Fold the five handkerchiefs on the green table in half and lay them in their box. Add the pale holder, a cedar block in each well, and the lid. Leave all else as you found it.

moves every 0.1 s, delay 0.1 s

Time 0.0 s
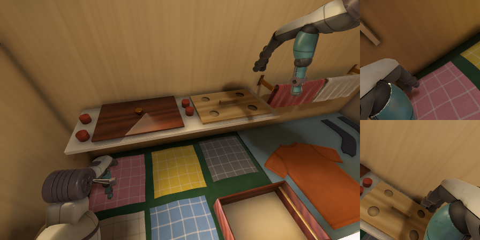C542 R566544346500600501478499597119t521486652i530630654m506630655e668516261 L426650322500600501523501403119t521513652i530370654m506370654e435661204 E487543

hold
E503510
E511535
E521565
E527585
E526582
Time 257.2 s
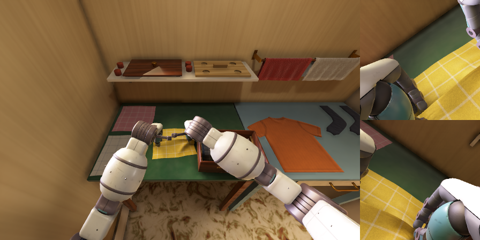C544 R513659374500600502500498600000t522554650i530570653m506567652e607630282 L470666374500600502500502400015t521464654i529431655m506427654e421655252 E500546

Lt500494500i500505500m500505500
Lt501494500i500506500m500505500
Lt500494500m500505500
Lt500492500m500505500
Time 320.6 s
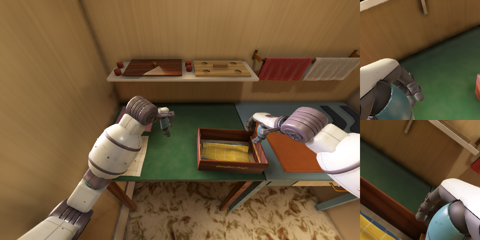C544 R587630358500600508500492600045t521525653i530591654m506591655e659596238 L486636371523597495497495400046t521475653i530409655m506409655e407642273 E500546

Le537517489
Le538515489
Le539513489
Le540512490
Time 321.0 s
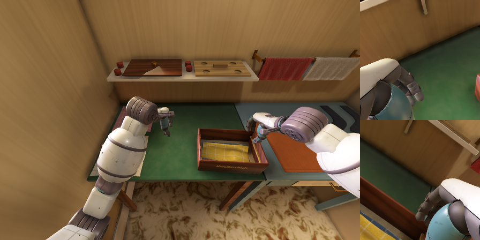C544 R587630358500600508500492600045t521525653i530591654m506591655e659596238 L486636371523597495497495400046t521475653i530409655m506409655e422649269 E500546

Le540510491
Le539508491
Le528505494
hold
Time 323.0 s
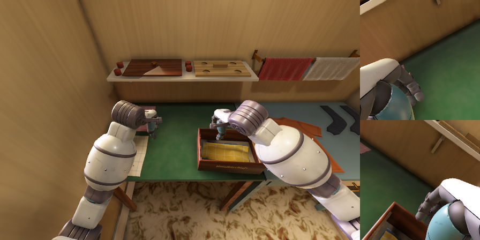C544 R542628361500600506498494600045t521525653i530591654m506591655e631621267 L467637368511599499501499400046t521475653i530409655m506409655e417650262 E500546

R449503500e460514530 L479501496501499504500
R448505500499499500500 L478503495501499503500
R449506500499498499500 L478504494500499503500
R449508500499498500500 L478503495500499503500
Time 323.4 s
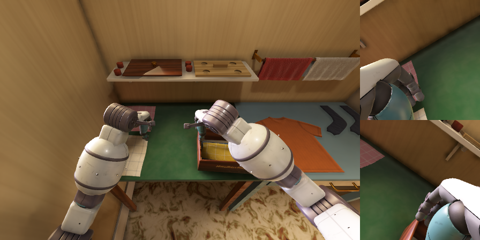C544 R521629360500600504497496600045t521525653i530591654m506591655e614627279 L458638366506600500502500400046t521475653i530409655m506409655e411650258 E500546

R452508500 L479502495501499504500
R456510500499499500500e465508515 L481503495501499503500
R465507500 L485502496501500503500
R474505500500499500500 L489501498500500502500
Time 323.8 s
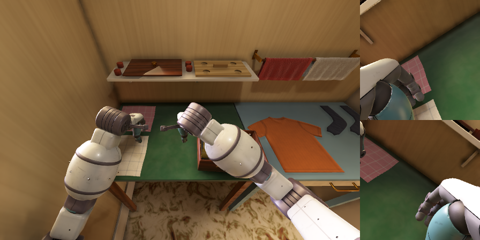C544 R503633361500600502495498600045t521525653i530591654m506591655e598632287 L450639364502600501504501400046t521475653i530409655m506409655e405649254 E500546

R486504500 L494502499
L498501499
hold
hold
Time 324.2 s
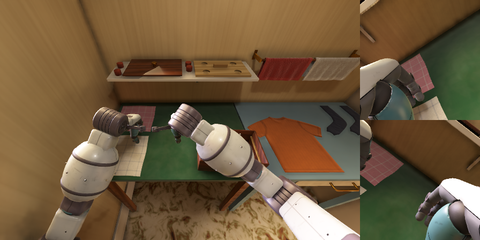C544 R497634361500600502494498600045t521525653i530591654m506591655e592633289 L447639364500600501504501400046t521475653i530409655m506409655e403649252 E500546

hold
Le507503499
Le520509498
R500500500 Le532513497
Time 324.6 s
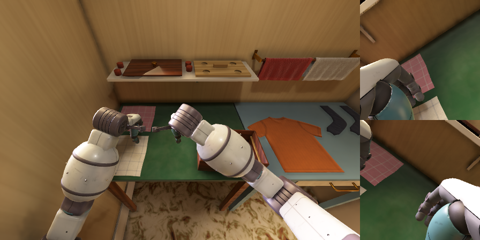C544 R498634361500600502494498600045t521525653i530591654m506591655e592633289 L447639364500600501504501400046t521475653i530409655m506409655e404649252 E500546

Le537513496
Le537511497
Le537510498
Le538509498
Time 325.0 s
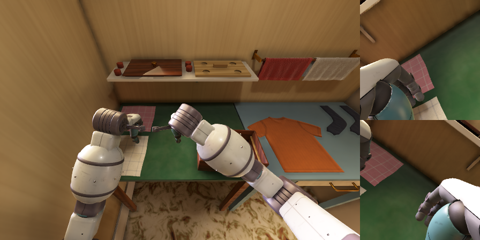C544 R497634361500600502494498600045t521525653i530591654m506591655e592633289 L447639364501600501504501400046t521475653i530409655m506409655e417654251 E500546

Le537507499
Le526504499
hold
hold
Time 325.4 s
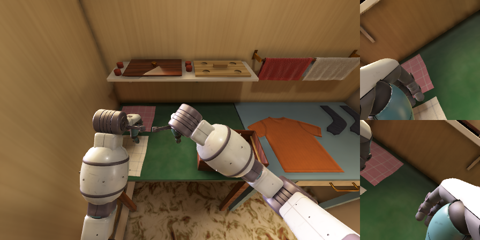C544 R497634361500600502494498600045t521525653i530591654m506591655e592633289 L447639364500600501504501400046t521475653i530409655m506409655e431657250 E500546

hold
L500505498t501502500i500498500m500498500e493501495
L500510495500501500500t501506500i500494500m500495500e484501489
L499516491500502500500t500509500i500491500m500491500e474500482
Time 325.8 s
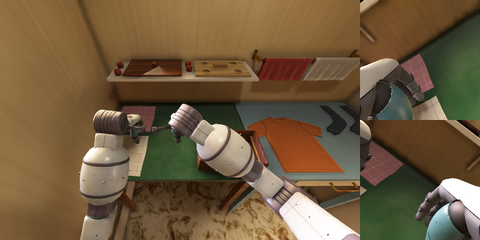C544 R497634361500600502494498600045t521525653i530591654m506591655e592633289 L447641363500600501504501400048t521476653i530408655m506408655e431657250 E500546

L498519490500502500500t500511500i500490500m500490500e469499479
L499524489500502500500t500511500i500489500m500489500e477500475
L499526489500502500500t500511500i500489500m500489500
L500527489t500511500i500489500m500489500
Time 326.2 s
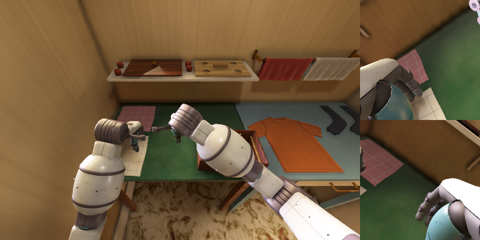C544 R497634361500600502494498600045t521525653i530591654m506591655e592633289 L447649359500600501501501400073t521489653i530395655m506395655e421657242 E500546

L499528489t500512500i500489500m500489500
L499527491
L499524493
L500520496
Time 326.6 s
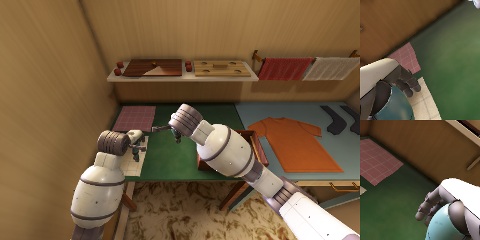C544 R497634361500600502494498600045t521525653i530591654m506591655e592633289 L446660355500600501500501400098t521502653i530383655m506383655e420658232 E500546

L500515499
L500508500
L500503500
hold
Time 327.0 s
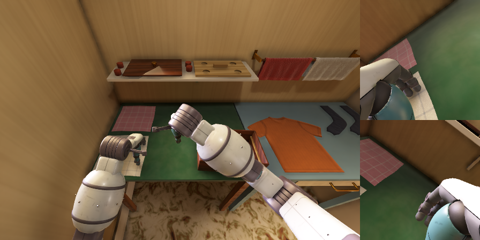C544 R497634361500600502494498600045t521525653i530591654m506591655e592633289 L446665355500600501500501400099t521502653i530382655m506382655e420658227 E500546

hold
L500502500
L500504500
hold
hold
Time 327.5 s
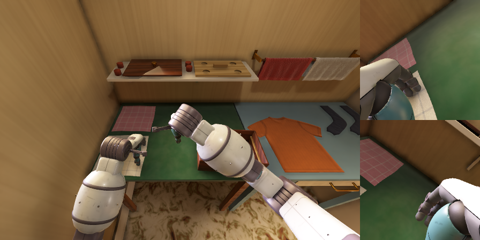C544 R497634361500600502494498600045t521525653i530591654m506591655e592633289 L446666355500600501500501400099t521502653i530382655m506382655e420658227 E500546

hold
R505499500 L505500501
R511499500 L510500501
R515499500 L514500501
R515499500 L515500501
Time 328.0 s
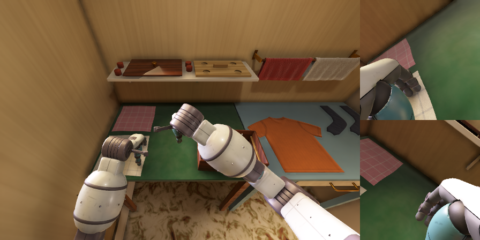C544 R499634361500600502494498600045t521525653i530591654m506591655e594633288 L448666355500600501500501400099t521502653i530382655m506382655e422659227 E500546

R514498500 L514500501e502501505
R513498500 L513500501e496499505
R513498500 L512500501e492498506
R513498500 L513500501e493498506
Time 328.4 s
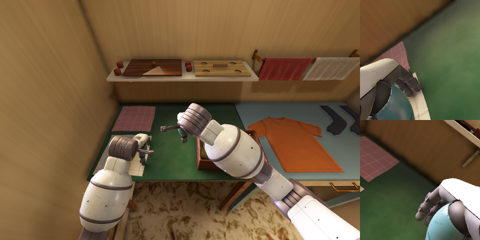C544 R505633360500600502494498600045t521525653i530591654m506591655e598632286 L454666355499600501500501400100t521502653i530382655m506382655e422659229 E500546

R509500500 L508501500e495499504
R504500500500501500500
hold
hold
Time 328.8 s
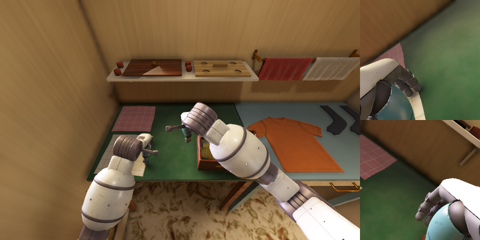C544 R509633361500600502495498600045t521525653i530591654m506591655e601631285 L457666355499600501500501400100t521502653i530382655m506382655e420658230 E500546

hold
L497497500
L493494500
L488494501
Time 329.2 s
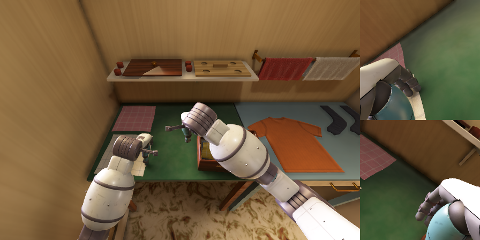C544 R509633360500600502495498600045t521525653i530591654m506591655e601631285 L457665355500600501500501400100t521502653i530382655m506382655e420658230 E500546

L485497501
L483499500
L484500500
L488505500
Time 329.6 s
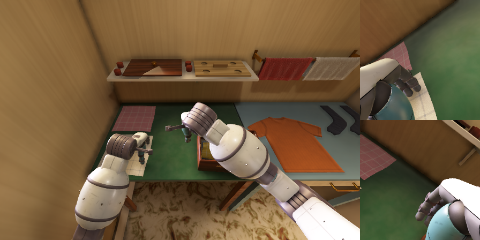C544 R509633360500600502495498600045t521525653i530591654m506591655e601631285 L451664355500600501500501400100t521502653i530382655m506382655e417657230 E500546

L492509500
L497508499
L499503500
hold
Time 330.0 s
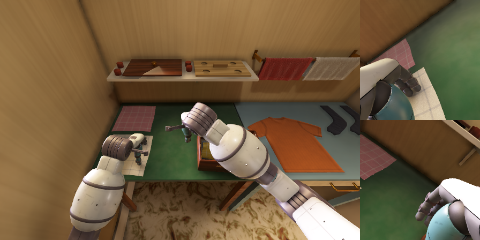C544 R509633360500600502495498600045t521525653i530591654m506591655e601631285 L448666356500600502500502400100t521502653i530382655m506382655e415657229 E500546

hold
L506502500t500499500
L512502501
L516502501
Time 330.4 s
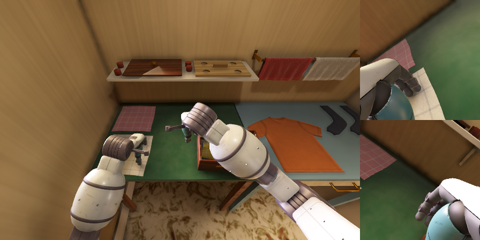C544 R509633361500600502495498600045t521525653i530591654m506591655e601631285 L449666356500600502500502400100t520502653i530382655m506382655e415657229 E500546

L516502501
L517502501t502499500
L517502501
L517502501
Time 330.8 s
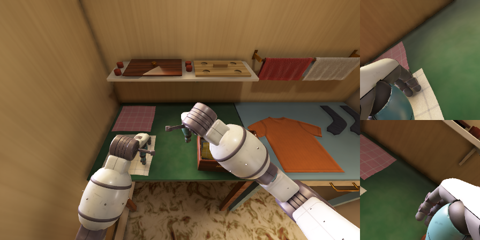C544 R509633361500600502495498600045t521525653i530591654m506591655e601631285 L455666356499600502500502400099t520502653i530382655m505382655e419658230 E500546

L516502500
L510502500t502500500
hold
Lt502500500
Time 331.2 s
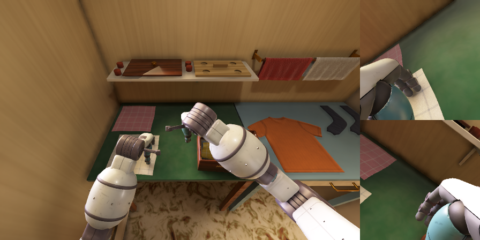C544 R509633360500600502495498600045t521525653i530591654m506591655e601631285 L459666356499600502500502400099t521502653i530382655m505382655e422658231 E500546

Lt502500500
Lm501499500
R503500501 L504502500
R507499501 L509502501
R512498501 L515502501e502499506
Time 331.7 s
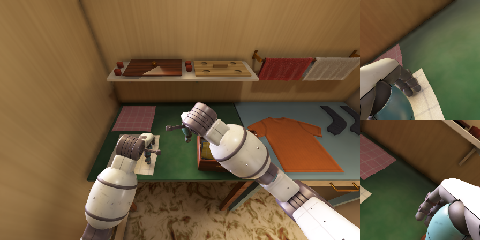C544 R509633361500600502495498600045t521525653i530591654m506591655e601631285 L460666356500600502500502400100t522502653i530382655m506382654e422658231 E500546

R518497501 L520502502t502499501e493497510
R522497501 L523502502e494497512
R524497501 L526502503m500501500e505500512
R525497502500501500500 L529502503e515502509
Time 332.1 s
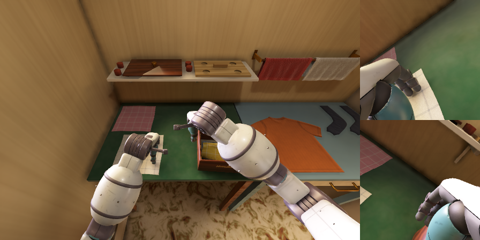C544 R516632361500600503495497600045t521525653i530591654m506591655e607630282 L468666357499600501500501400100t521503653i530382655m506381654e421658235 E500546

R526497502 L530502503e512501510
R527498502 L530502503e502498514
R526499502 L528502503e499497516
R525499502500501500500 L527502504e501498516
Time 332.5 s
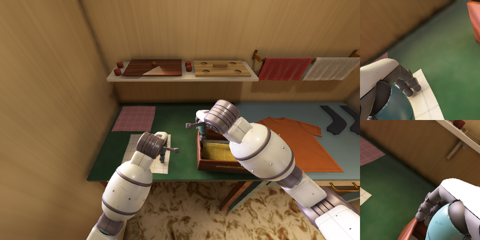C544 R527630362500600503496497600045t521525653i530591654m506591655e615627278 L479666359499600501500501400100t521502653i530382655m506382654e425658240 E500546

R526500502 L529502504t502498500e500497517
R526500502500501500500 L529502503e501497517
R527500502500501500500 L529502504e503496517
R526501501499501500500 L529502504e502496519
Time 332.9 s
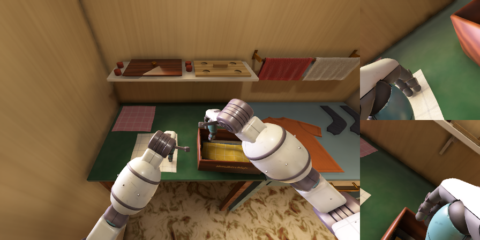C544 R537630362500600503497497600045t521525653i530591654m506591655e623624273 L489666360499600501500501400099t521501653i530382655m506382654e425656247 E500546

R527500502 L529502504e503495519
R525501502500501500500 L527502504e504496518
R524500502500502500500 L526502503e502495519
R521501501 L522502503t502500500m500500501e500495518
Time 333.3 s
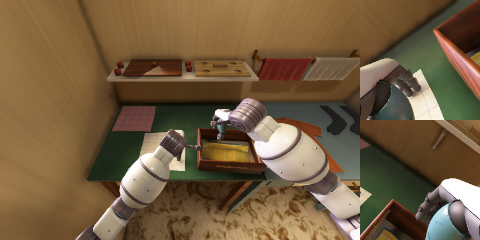C544 R548630363500600502498498600045t521525653i530591654m506591655e630621268 L500666362499600501500501400099t521501653i530382655m506382654e426655255 E500546

R516499502 L518502503e503496512
R510500501 L512502502
R505500501 L507502500
Lm501500500
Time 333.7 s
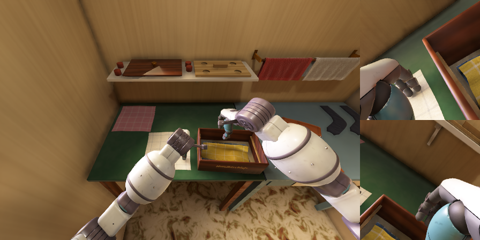C544 R554630363500600502500498600045t521525653i530591654m506591655e635618265 L506666363499600502500502400099t522502653i530382655m505382655e428653261 E500546

Lt500499500
Lm501500500
Lm501500500
Lt500500501
L501501500
Lt499500500
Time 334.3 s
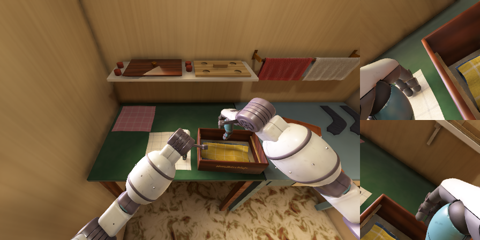C544 R554630363500600502500498600045t521525653i530591654m506591655e635618264 L506666363500600502500502400099t522501654i530382655m506382655e428653261 E500546

hold
Lt500499500i500501500m499501500
Lt500495501i500505501m499503500
Lt500493501
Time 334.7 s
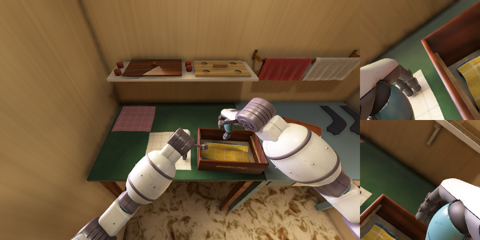C544 R554630363500600502500498600045t521525653i530591654m506591655e635618264 L507666363500600501500501400098t521501653i530383655m506382655e428653261 E500546

Lt500488501i500508501m500505500
Lt501479501i500512500m500507500
Lt501475500i500514500m500508500
Lt501480499i500511499m500507499
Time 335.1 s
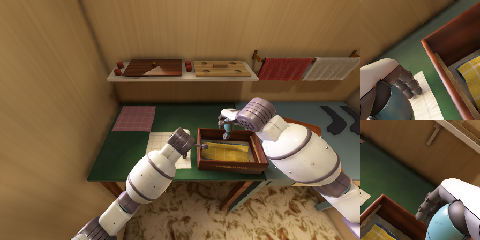C544 R554630363500600502500498600045t521525653i530591654m506591655e635618265 L507666363500600501500501400079t521491655i530394656m506389654e428653261 E500546

Lt501489498i500505499m500506499
Li500503499m500506500
Lt500502500i500498500m500502501
Lt500510500i500491500m500496501
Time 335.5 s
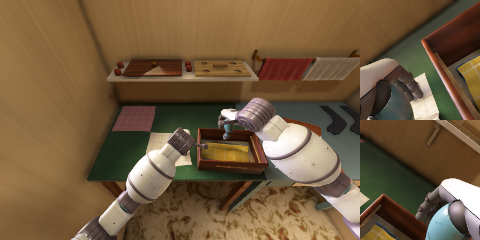C544 R554630363500600502500498600045t521525653i530591654m506591655e635618264 L507666363500600501500501400059t522479653i530402655m506397654e428653261 E500546

Lt500515500i500487500m500492500
Lt500517500
Lt500514500m500495500
Lt500510499m500497500
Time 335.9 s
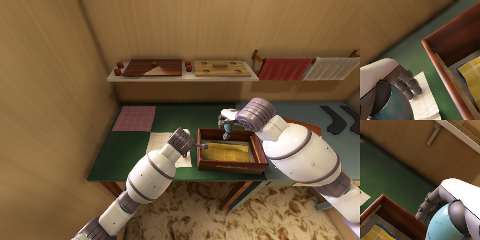C544 R554630363500600502500498600045t521525653i530591654m506591655e635618264 L507666363500600501500501400081t521492653i530390655m506390654e428653261 E500546

Lt500507499i500499500m500497500
Lt500503499
Lt500497500
hold
Lt500496501
Lt500497501m500499501
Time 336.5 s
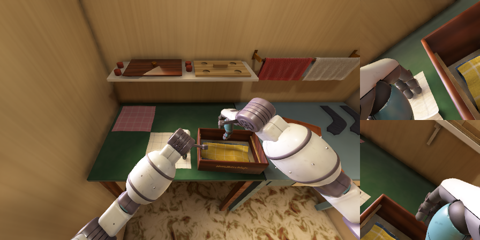C544 R554630363500600502500498600045t521525653i530591654m506591655e635618264 L507666363500600501500501400088t521498653i530389655m506388654e428653261 E500546

Lt500497501
Lt500496501
Lt500498500
R499500500t500503500i500497500m500496500 L499497500t500495500i500503500m500501500
R498500500i500499500m500499500 L498489500t500491500i500506500m500503500
R494501500t501511499i499494499m500497499 L494481501t500501500i500499500m500501500
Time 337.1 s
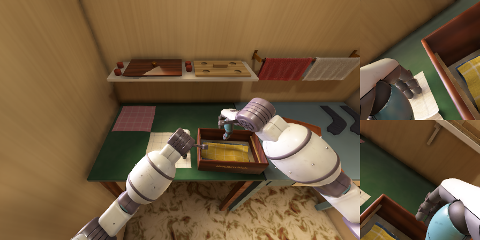C544 R554630363500600502500498600044t521526653i530591654m506590655e635618264 L506665362500600501500501400085t522494654i530390655m506388655e428653261 E500546

R488501500t500501500i500498500m500498500 L488477501i500497500
R477503499t500504500i500497500m500497500e486508512 L476480501t500499500i500503500m500503500
R465504499t500510498i500492499m500494499e477512518 L463486501t500493500i500509500m500507500
R458505499t500499500i500499500m500499500e471515520 L457493501t500490500i500511500m500510500
